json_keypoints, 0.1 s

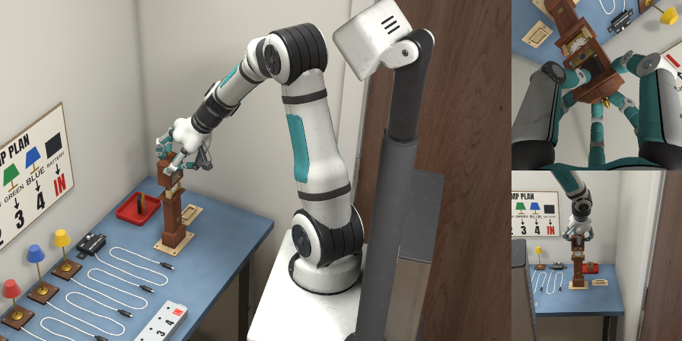R 518 -336 284, 55 -5 -83, 81 -18 55, 35, tips 0 -26 146, 41 -14 146, 13 21 145, -15 22 147, -31 -11 146. Base. Camera -102 1182 1501, 20 -77 -61, -96 -27 2
{"arm": {"points": [451.8, -330.0, 384.1, 495.4, -330.4, 268.9, 540.6, -340.6, 299.4], "thumb": [0.0, -26.4, 145.8], "index": [41.0, -13.6, 146.3], "middle": [13.1, 20.5, 145.4], "ring": [-15.0, 21.9, 146.7], "little": [-31.3, -10.8, 146.3]}, "base": [0.0, 0.0, 0.000]}

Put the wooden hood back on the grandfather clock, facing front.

{"arm": {"points": [451.8, -330.6, 364.6, 501.4, -332.4, 253.4, 534.8, -339.9, 276.0], "thumb": [0.0, -17.0, 141.8], "index": [25.1, -7.6, 140.6], "middle": [14.2, 7.6, 141.4], "ring": [-12.8, 6.1, 139.7], "little": [-15.3, -5.6, 139.3]}}
